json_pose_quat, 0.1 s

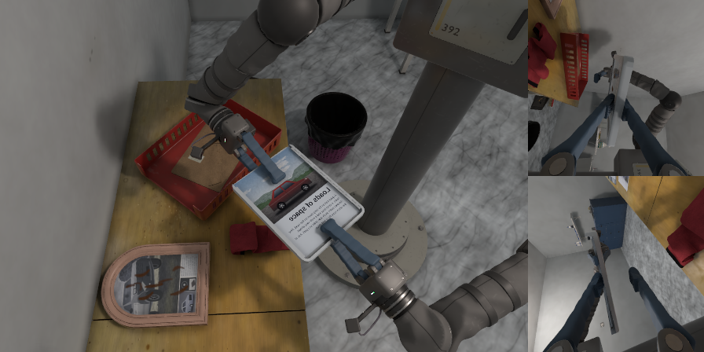R 500 -227 206, 26 93 -25, -7 -24 -97, 51. L 546 -68 227, -28 -96 9, 3 8 100, 4. Camera 889 -7 901, -47 -29 -83, -55 84 1
{"right": {"position": [0.500, -0.227, 0.206], "rotation": [0.608, -0.783, 0.107, -0.083], "gripper": 0.051}, "left": {"position": [0.546, -0.068, 0.227], "rotation": [0.730, 0.669, -0.095, -0.107], "gripper": 0.004}}

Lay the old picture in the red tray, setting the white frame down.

{"right": {"position": [0.499, -0.229, 0.205], "rotation": [0.606, -0.784, 0.107, -0.083], "gripper": 0.050}, "left": {"position": [0.546, -0.067, 0.230], "rotation": [0.740, 0.657, -0.094, -0.109], "gripper": 0.000}}
